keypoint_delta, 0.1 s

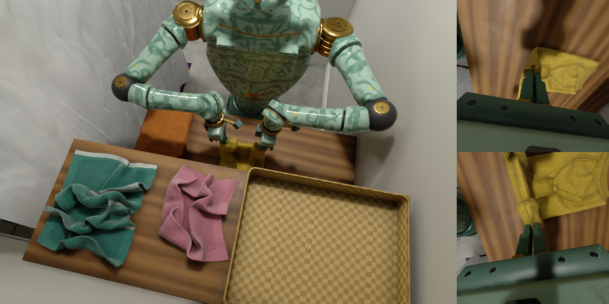R -45 1050 471, 18 97 -15, -17 -12 -98, 5. L 101 1051 446, -13 99 -9, -17 -11 -98, 3. Base. Camera 1202, -2 93 37, 100 3 0

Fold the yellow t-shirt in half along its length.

R495493480499500484498494476 L496493480499495483497498474 B500500500
